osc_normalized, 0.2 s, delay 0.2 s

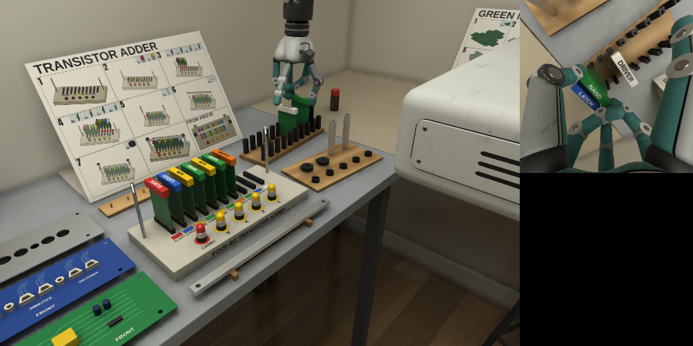R 678 -228 110, -1 9 -100, 100 9 0, 37, tips 0 -60 148, 111 -36 129, 6 8 143, -6 8 143, 16 5 117. Base. Camera 29 490 441, 64 -58 -50, -69 -72 -4

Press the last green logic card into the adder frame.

[-0.010, 0.034, 0.276, 0.000, 0.004, -0.007, 0.72, 0.000, 0.000, 0.000, 0.000, 0.000, 0.000, 0.000, 0.000, 0.000, 0.000, 0.000, 0.000, 0.000, 0.000, 0.000, 0.000, 0.000, 0.000]
